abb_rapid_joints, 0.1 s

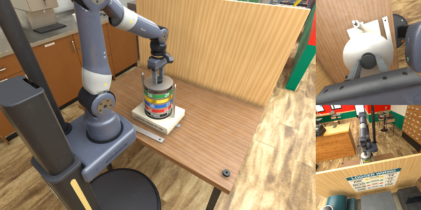R joints 9 14 105 0 61 -101, 392 -49 259, -1 0 -100, -100 -3 1, 43. Torso joints 556. Base. Camera -257 -542 758, 61 47 -63, 60 -80 -1
MoveAbsJ [8.5,13.9,105.2,0.0,61.4,-100.5], vmax, fine, tool0;
g_MoveTo 43.0;
Set_torso [556.3];
Set_base [0.0,0.0,0.0];

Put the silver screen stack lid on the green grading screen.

MoveAbsJ [8.3,14.7,105.9,0.0,59.8,-100.3], vmax, fine, tool0;
g_MoveTo 33.4;
Set_base [0.1,-0.2,0.0];
